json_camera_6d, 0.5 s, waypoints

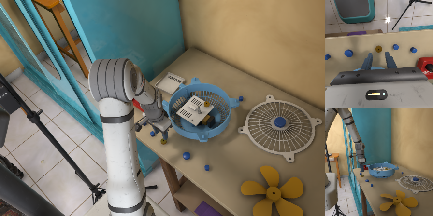R -5 104 1235, 16 60 78, -72 -47 51, 37. Camera 1095, -16 -61 -78
{"arm": {"position": [-0.005, 0.104, 1.235], "rotation": [-0.675, 0.646, -0.358, -0.721, -0.471, 0.509], "gripper": 0.037}}

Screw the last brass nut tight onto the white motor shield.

{"arm": {"position": [0.005, 0.137, 1.278], "rotation": [-0.678, 0.644, -0.355, -0.718, -0.475, 0.509], "gripper": 0.037}}
